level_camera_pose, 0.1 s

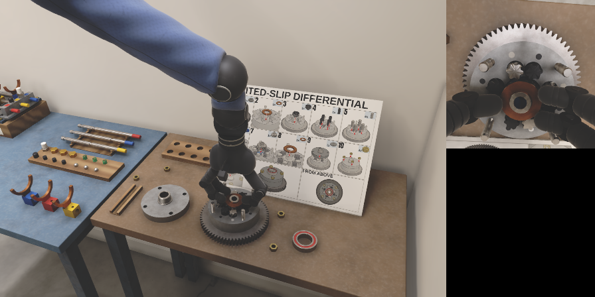R -7 655 709, 0 100 2, -93 -1 37, 35, tips 0 -31 159, 15 27 159, -15 26 158. Base. Camera 1524, -3 57 82, 100 6 0
R498664427500600502407499537035t500500500i500500500m500500500 B500500500

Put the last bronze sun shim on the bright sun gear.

R499662427500600501407500537020t500504498i500497500m500499502
